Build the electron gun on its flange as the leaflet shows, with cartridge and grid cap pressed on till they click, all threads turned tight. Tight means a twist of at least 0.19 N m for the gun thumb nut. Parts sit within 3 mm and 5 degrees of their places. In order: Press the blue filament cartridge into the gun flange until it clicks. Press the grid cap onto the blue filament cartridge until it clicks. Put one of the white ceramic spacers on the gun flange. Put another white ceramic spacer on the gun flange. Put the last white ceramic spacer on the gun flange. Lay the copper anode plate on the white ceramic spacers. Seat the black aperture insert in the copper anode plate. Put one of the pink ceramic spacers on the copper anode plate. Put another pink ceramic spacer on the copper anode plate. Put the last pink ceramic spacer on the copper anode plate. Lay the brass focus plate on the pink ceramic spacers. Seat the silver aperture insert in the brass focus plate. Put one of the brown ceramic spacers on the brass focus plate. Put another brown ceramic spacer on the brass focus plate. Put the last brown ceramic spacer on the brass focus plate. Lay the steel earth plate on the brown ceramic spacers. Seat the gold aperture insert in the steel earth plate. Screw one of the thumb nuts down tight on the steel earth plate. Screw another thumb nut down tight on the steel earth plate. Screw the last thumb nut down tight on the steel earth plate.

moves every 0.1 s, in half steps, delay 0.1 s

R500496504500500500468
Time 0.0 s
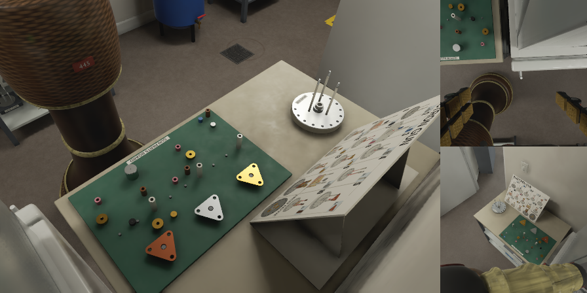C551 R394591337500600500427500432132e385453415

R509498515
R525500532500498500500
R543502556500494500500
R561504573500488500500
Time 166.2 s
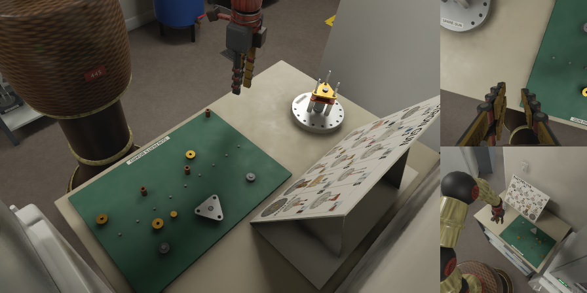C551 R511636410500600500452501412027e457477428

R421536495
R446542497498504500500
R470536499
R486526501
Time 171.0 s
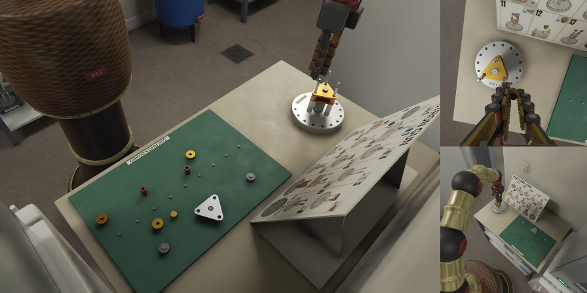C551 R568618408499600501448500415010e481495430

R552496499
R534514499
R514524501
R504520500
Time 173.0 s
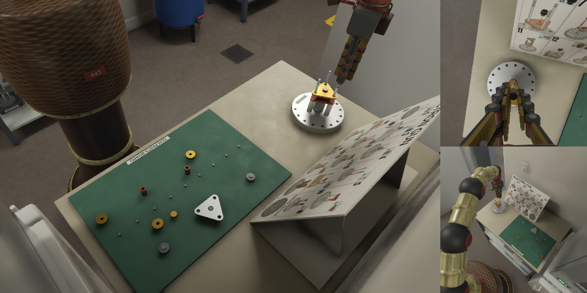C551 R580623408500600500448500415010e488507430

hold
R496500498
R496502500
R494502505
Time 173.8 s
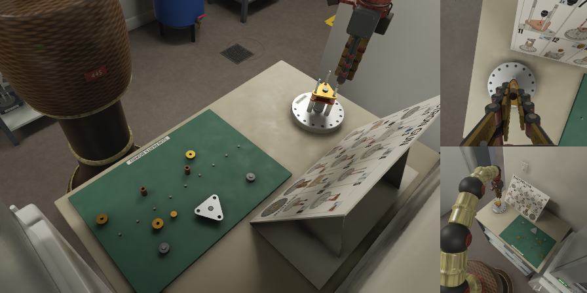C551 R580623409500600499448500415010e487505431

R492502497
R495504494
R502498496
R502494498
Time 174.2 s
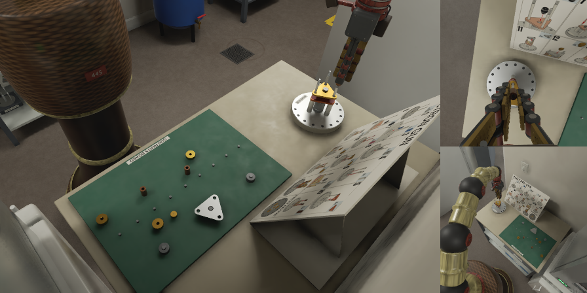C551 R579624408499600500448500415010e487506430

R502494500
R500494502
R498498502
R498500500
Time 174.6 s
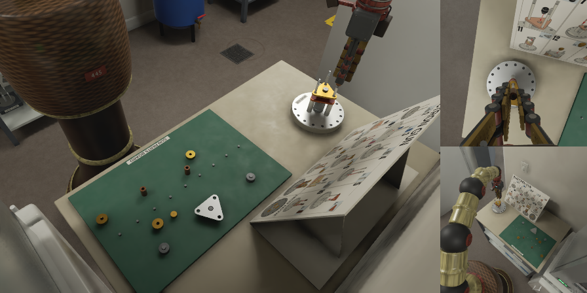C551 R579624409499600500448500415010e488507430

R498500498
hold
hold
hold
R498510498
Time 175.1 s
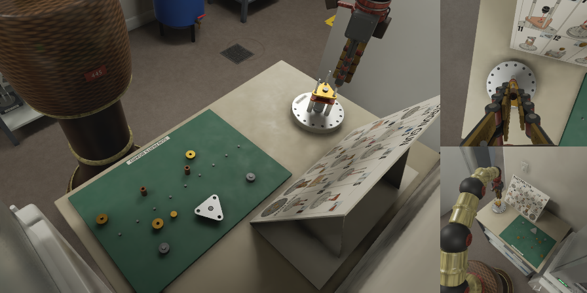C551 R579625408499600500448500415010e488507430

R498526498
R498536500
R498534500
R498524498
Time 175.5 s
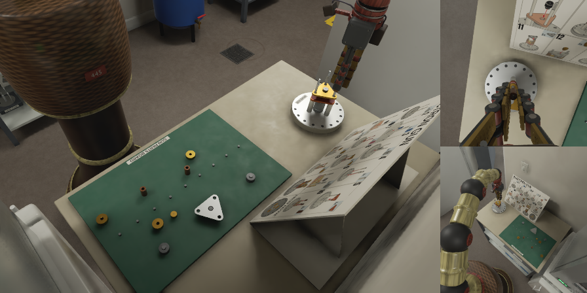C551 R579632409500600500448500415010e489512430

R498514498
hold
hold
R496496500
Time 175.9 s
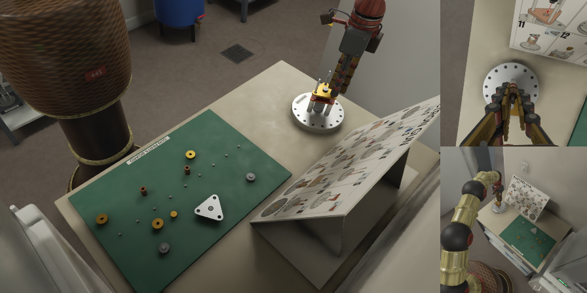C551 R579634408500600500448500415010e489513430

hold
hold
hold
hold
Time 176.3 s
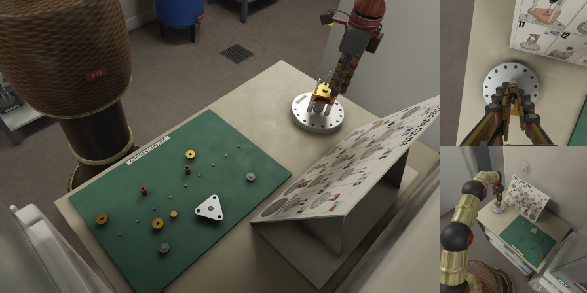C551 R579634408500600500448500415010e489512430

hold
hold
hold
R496496500500500500510
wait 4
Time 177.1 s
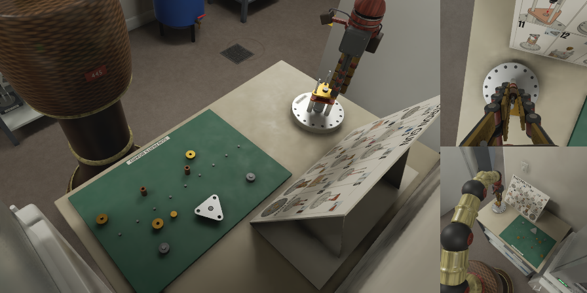C551 R579634408500600500448500415017e489512430

hold
hold
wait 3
R494494501
hold
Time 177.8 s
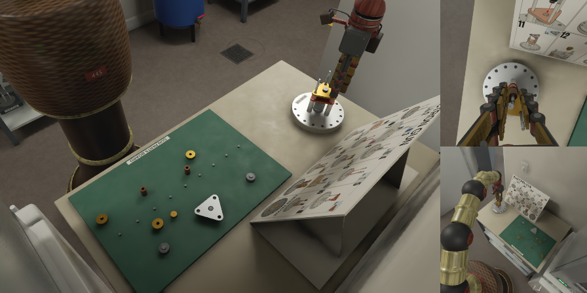C551 R579634408500600500448500415020e489512430

hold
hold
R498480500
R498460498500500500506
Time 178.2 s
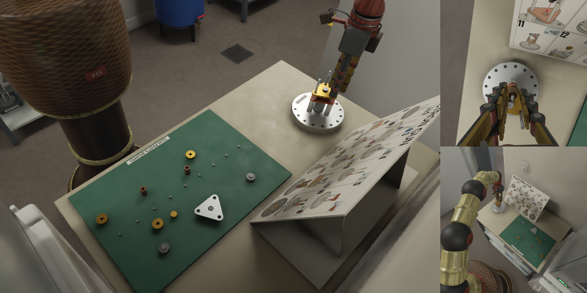C551 R579634409500600500448500415020e489512430

R494436497
R483430493
R458446482
R431474468
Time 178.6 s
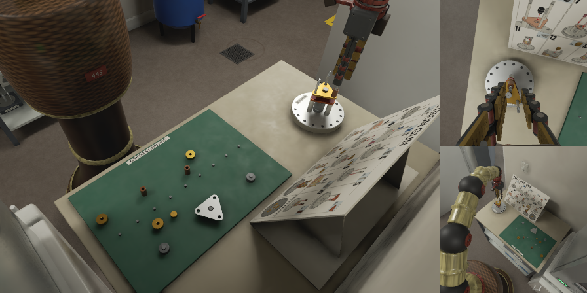C551 R577622407500600500448500415026e486504430

R414496457
R409510452500498500500
R405518452500496502500
R404518454
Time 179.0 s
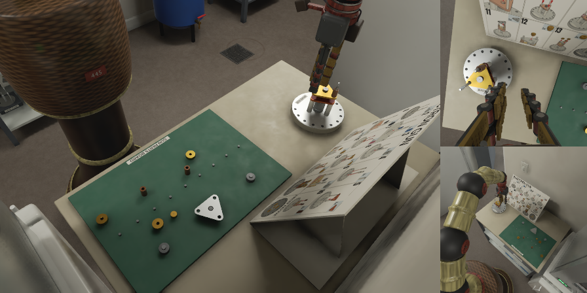C551 R559623398500600500448500414026e477493426

R406516454500498500500
R404518454500496500500
R404518454
R403518452500498502500
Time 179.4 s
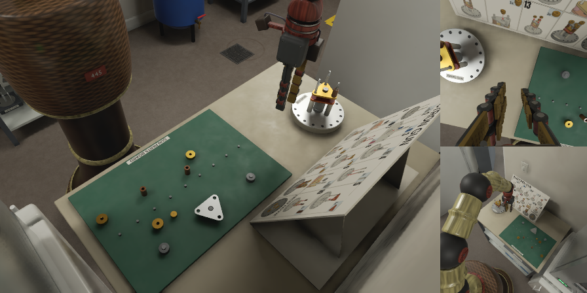C551 R536628386501600500451500413026e466485418

R405516452500498502500
R405518452
R406518454498496500500
R404518454
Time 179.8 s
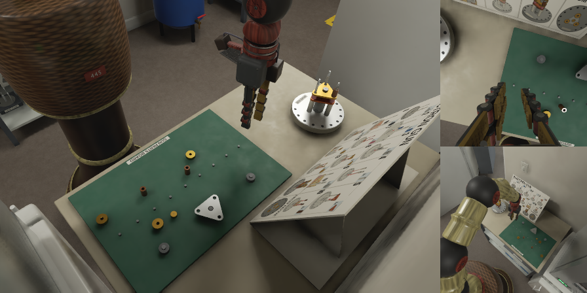C551 R516633375500600500452500412026e458482411

R404518454500498502500
R406518454500498502500
R407518452
R410520456498498500500
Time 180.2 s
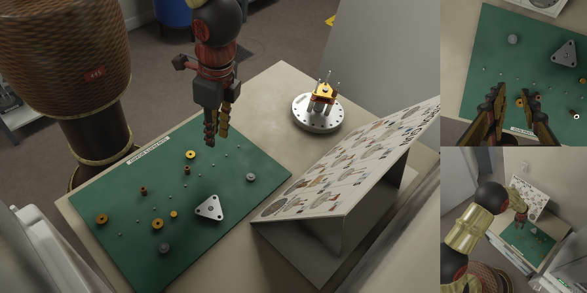C551 R496637365500600500454501411026e449482403

R427528464
R448538477500498502500
R473536488
R490526497
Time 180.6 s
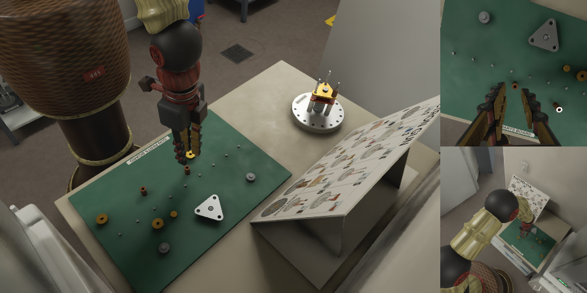C551 R484645359500600501455501411026e446486397

R498512500498500500500
hold
R496496502
hold
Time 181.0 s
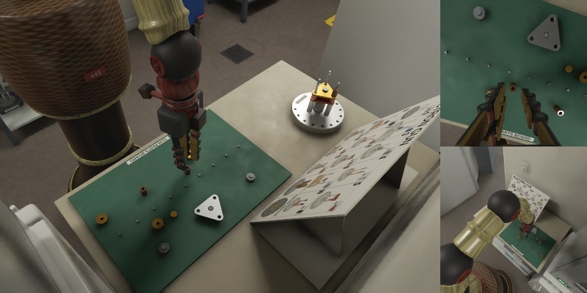C551 R484647359500600500455500411026e447487396

R496500500
R498512500
R498524500
R498530500
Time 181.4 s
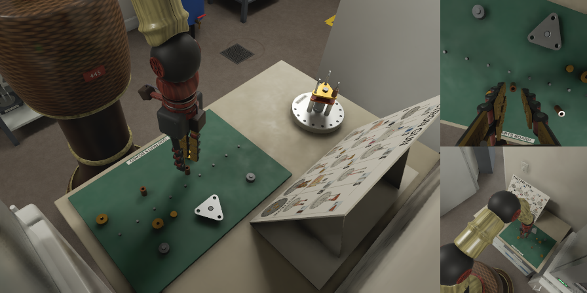C551 R484650359500600500455500411026e448489395

R498528498
R496520500
R498512500
R498504500
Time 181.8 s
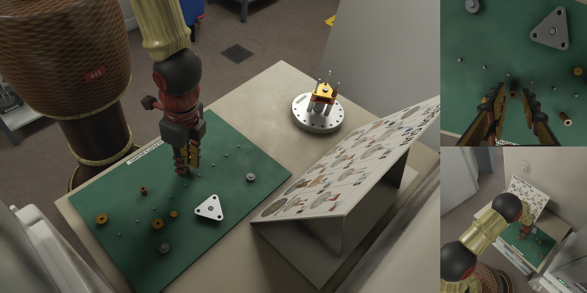C551 R484655359500600500455500411026e449493394

hold
hold
R498496500500500500474
hold
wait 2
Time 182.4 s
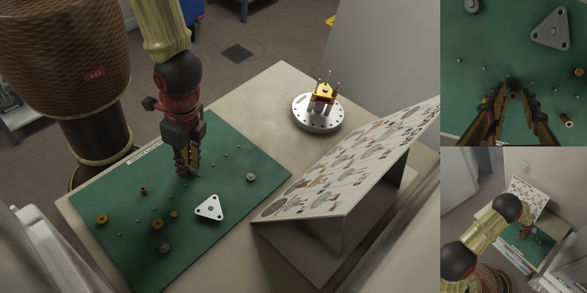C551 R484656359500600500455500411026e449493393

hold
hold
hold
R496498500
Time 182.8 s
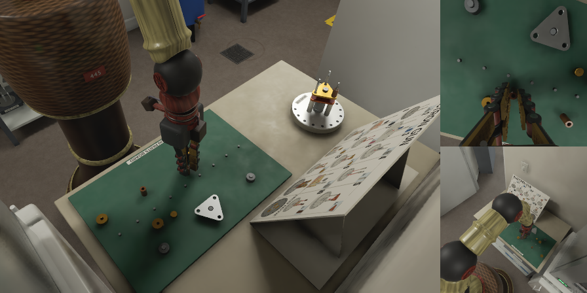C551 R484656359500600500455500411012e449493393

hold
hold
hold
hold
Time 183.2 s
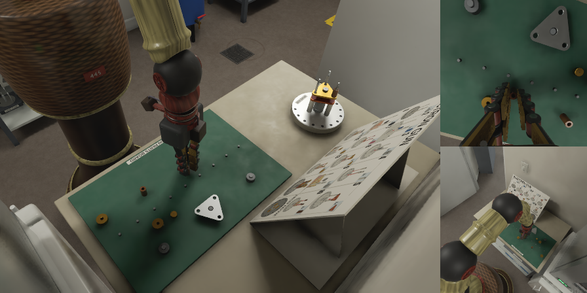C551 R484656359500600500455500411011e449493393

R500474502
R507450507
R530436519
R550438538
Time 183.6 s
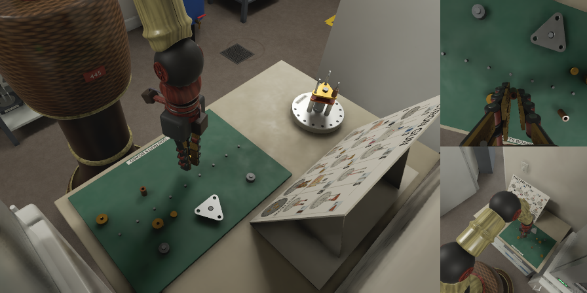C551 R486649360500600500455500411011e448490396

R571450548
R579464553
R585468555
R583468555
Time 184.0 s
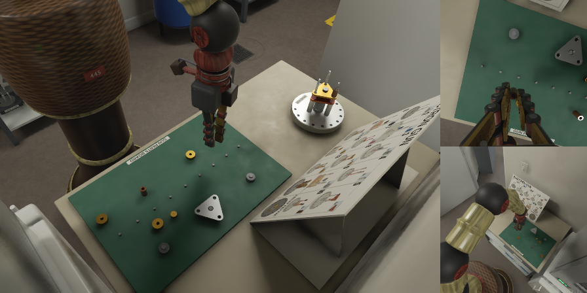C551 R502640371499600499455499411011e453484405

R579468555
R579468555
R579470555
R583468555
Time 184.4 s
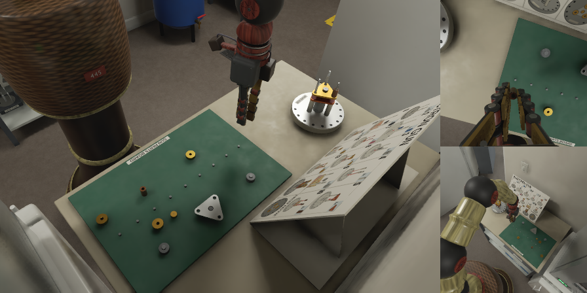C551 R522633385499600500455499411011e462483416

R583468555
R581468555
R579468555
R581468557
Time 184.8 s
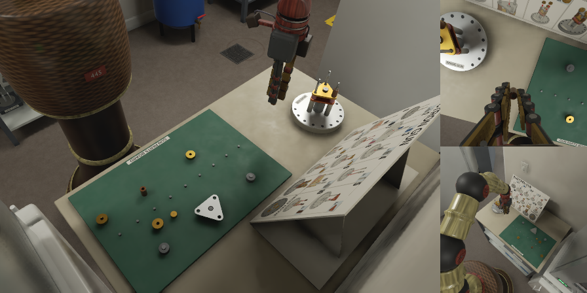C551 R541627397499600500455499411011e469485424

R581468557
R581468555
R581468555
R579470555
